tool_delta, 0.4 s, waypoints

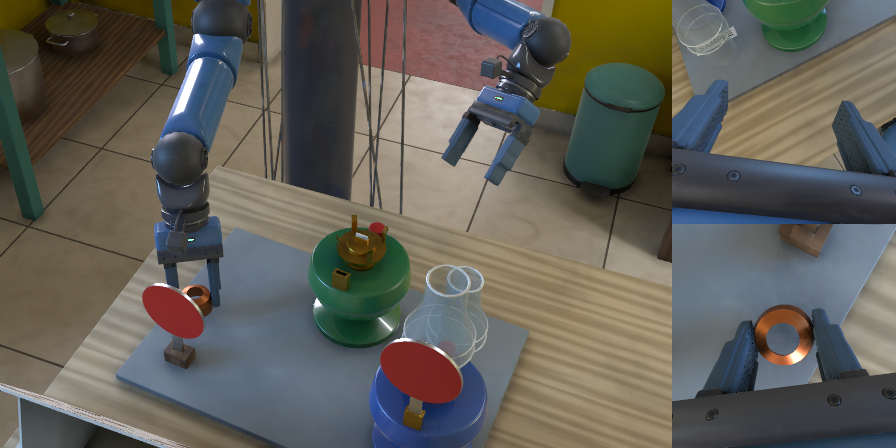R -184 991 898, 7 93 -35, -98 0 -19, 49. L 238 855 1066, -49 66 -56, -51 30 80, 94. Base. Camera 1040, 2 68 73, 100 -3 0

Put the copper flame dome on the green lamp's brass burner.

R535441435503499482490 L500500499 B500499500
